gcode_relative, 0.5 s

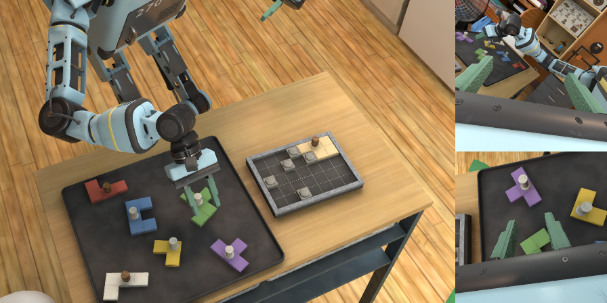R 676 -354 910, 60 -16 -78, -26 -97 0, 42. L 404 46 1125, 18 -98 -7, -91 -19 36, 110. Base. Camera 1185 -785 1984, -43 43 -79, 70 72 0

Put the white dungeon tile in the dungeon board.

T1 G91 G1 X-11.1 Y-119.8 Z-4.1 A0.0 B-0.4 C-10.8 S48.2
